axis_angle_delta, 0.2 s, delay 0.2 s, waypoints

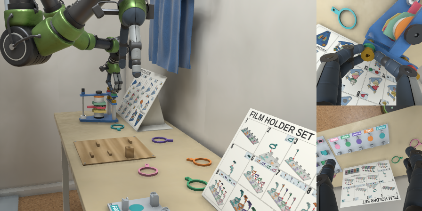R 301 -469 402, 0 1 -100, 14 99 1, 126, tips 0 -75 146, 12 74 147, -12 74 147. L 502 534 168, 2 -7 -100, -38 92 -7, 16, tips 0 16 145, 12 -17 146, -12 -17 146. Base. Camera 87 -1195 481, 35 91 -22, 93 -35 3

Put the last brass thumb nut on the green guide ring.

right position: 0.0 0.0 0.0; rotation: -0.19 -0.94 0.30 0.6; thumb: 0.0 0.0 0.0; index: 0.0 0.0 0.0; middle: 0.0 0.0 0.0
left position: 0.2 -0.2 -0.1; rotation: 0.00 0.00 -1.00 54.8; gripper: 0.1; thumb: 0.0 -1.1 -0.4; index: 0.0 1.3 -0.5; middle: 0.0 0.9 -0.3
base: 0.0 0.0 0.0
